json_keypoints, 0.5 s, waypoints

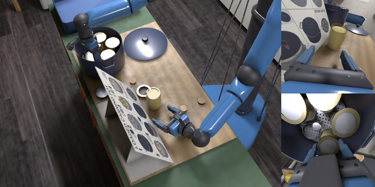R 714 -281 124, 0 -1 -100, -35 94 -1, 68. L 569 142 51, 24 -92 -32, -97 -25 0, 86. Base. Camera 941 781 1288, -23 -53 -82, -87 48 -6
{"right": {"points": [713.1, -279.7, 243.5, 729.1, -322.2, 124.0, 698.1, -239.7, 123.0]}, "left": {"points": [540.5, 252.1, 89.7, 517.7, 128.8, 51.3, 620.0, 155.2, 51.2]}, "base": [0.0, 0.0, 0.000]}

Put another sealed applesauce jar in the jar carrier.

{"right": {"points": [711.3, -279.5, 238.2, 730.4, -329.1, 118.9, 694.0, -232.5, 117.5]}, "left": {"points": [540.0, 252.2, 90.1, 517.2, 129.0, 51.4, 619.5, 155.3, 51.7]}, "base": [-0.1, -0.6, 0.000]}
